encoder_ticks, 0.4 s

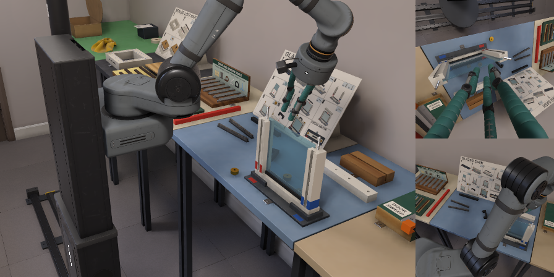R joints 60 -33 24 100 -1 81 -91, 459 -184 284, 1 40 -92, -51 79 34, 26. Torso joints 879. Base. Camera -298 -1046 769, 44 77 -45, 87 -49 1
2732,1674,2315,3190,2039,2972,1008,26,879,0,0,2048

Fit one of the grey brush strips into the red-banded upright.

2729,1680,2306,3169,2019,3014,1003,26,879,0,0,2048
